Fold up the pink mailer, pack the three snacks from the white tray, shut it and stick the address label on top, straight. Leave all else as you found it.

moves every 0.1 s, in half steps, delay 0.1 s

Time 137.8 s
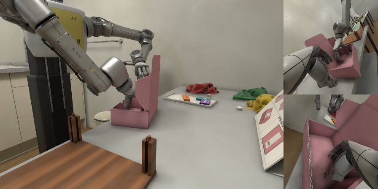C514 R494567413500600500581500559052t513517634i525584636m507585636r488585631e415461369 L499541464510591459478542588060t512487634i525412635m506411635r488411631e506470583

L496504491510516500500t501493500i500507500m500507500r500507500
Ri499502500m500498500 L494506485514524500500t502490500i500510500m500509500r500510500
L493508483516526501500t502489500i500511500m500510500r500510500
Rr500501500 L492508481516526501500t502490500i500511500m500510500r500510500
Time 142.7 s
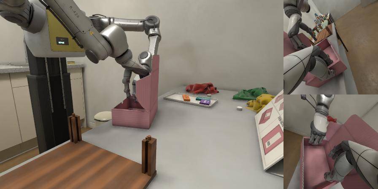C514 R494541413499600499581502559056t513515634i525587635m507586635r488588632e414435370 L494559452498600495524506597005t517461634i525440635m506440635r488440631e515455545

Lt502477491r500504499
R496498501 L497498502t502477492
Lt502478492
Lt502478491
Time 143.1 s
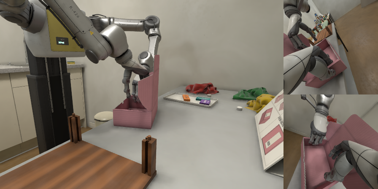C514 R493541413499600499581502559056t513515634i525587635m507586635r488588632e414435370 L494559452498600495524506597004t517460634i525439635m506440635r488440632e515455545

Lt502478491i498512495
Lt502478491r501504498
R491496497 L503498498502502499500t502478491
R453482477504502495500 L531498488502508499500t502478491
